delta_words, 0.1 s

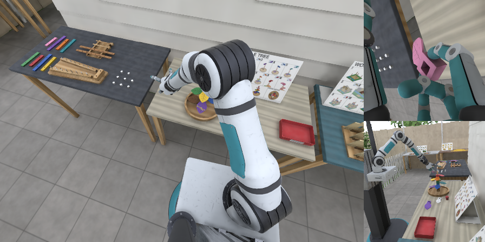R -96 722 638, -23 78 58, -25 53 -81, 85, tips 0 -106 138, 23 -9 147, -12 -17 93, -15 19 147, -97 -32 140. Camera 1649, 0 88 48, 100 0 0

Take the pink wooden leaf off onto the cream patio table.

R left 28 down 40 near 1 tipaway 4 cw 8 tipleft 1 close 15t500500500i487508493m500500500r512490493l500500500
